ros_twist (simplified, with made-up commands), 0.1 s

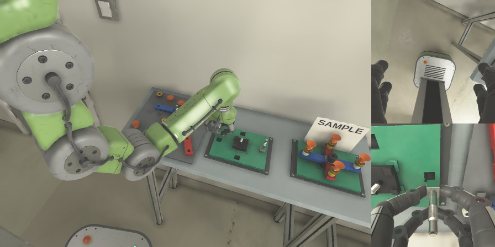R 435 -471 60, 23 -4 -97, 19 98 0, 12, tips 18 -13 145, 18 14 146, -18 4 145, -18 -5 145. L 415 94 168, 0 0 -100, 17 -98 0, 126, tips 18 74 147, 18 -74 147, -18 -74 147, -18 74 147. Base. Camera -157 -431 721, 67 10 -74, 15 -99 0

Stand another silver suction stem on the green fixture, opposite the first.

right_twist: {linear: {x: -0.005, y: -0.006, z: -0.035}, angular: {x: 0.00, y: 0.00, z: 0.00}}
right_gripper: {position: 0.000}
right_thumb: {thumb_x: 0.000, thumb_y: 0.000, thumb_z: 0.000}
right_index: {index_x: 0.000, index_y: 0.000, index_z: 0.000}
right_middle: {middle_x: 0.000, middle_y: 0.000, middle_z: 0.000}
right_ring: {ring_x: 0.000, ring_y: 0.000, ring_z: 0.000}
left_twist: {linear: {x: 0.000, y: 0.000, z: 0.000}, angular: {x: 0.00, y: 0.00, z: 0.00}}
left_gripper: {position: 0.126}
left_thumb: {thumb_x: 0.000, thumb_y: 0.000, thumb_z: 0.000}
left_index: {index_x: 0.000, index_y: 0.000, index_z: 0.000}
left_middle: {middle_x: 0.000, middle_y: 0.000, middle_z: 0.000}
left_ring: {ring_x: 0.000, ring_y: 0.000, ring_z: 0.000}
cmd_vel: {linear: {x: 0.000, y: 0.000}, angular: {z: 0.00}}
